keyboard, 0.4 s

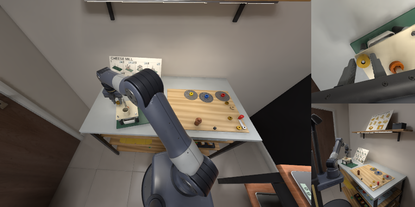R -261 558 452, 0 100 0, 100 0 -1, 34. Base. Camera 679, 0 78 62, 100 0 0

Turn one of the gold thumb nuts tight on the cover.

> q13 x12
